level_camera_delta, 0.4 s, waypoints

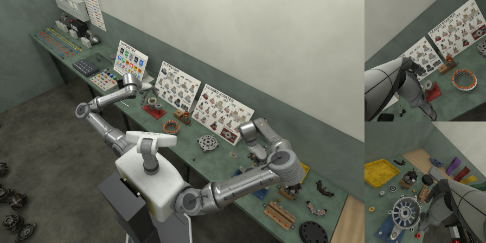R 432 1018 585, -2 100 -4, 74 -1 -67, 17, tips 16 28 122, 18 74 123, 7 47 81, -11 44 72. L -207 949 1024, 0 100 0, -67 0 -74, 104, tips 9 10 133, 25 -112 135, 6 -113 135, -11 -113 131. Base. Camera 1254, 1 76 66, 100 -2 0

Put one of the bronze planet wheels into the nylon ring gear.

R500500500500500500501t500499500i499500500m500500499r500500499 L500500500500500500500 B506398500
